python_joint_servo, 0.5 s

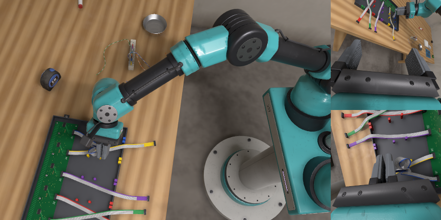R joints -14 60 60 24 50 108, 789 19 117, 13 65 -75, 95 -29 -8, 5. L joints 21 0 127 81 33 88, 460 312 271, 77 -47 -44, -22 -83 52, 94. Camera 712 246 1010, -13 -37 -92, -99 8 10
right.servo_j([-0.250, 1.040, 1.048, 0.418, 0.870, 1.877])
right.gripper.move(0.005)
left.servo_j([0.361, 0.005, 2.216, 1.417, 0.585, 1.533])
left.gripper.move(0.094)

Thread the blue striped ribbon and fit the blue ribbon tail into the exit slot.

right.servo_j([-0.199, 1.092, 0.880, 0.311, 1.197, 1.700])
right.gripper.move(0.004)
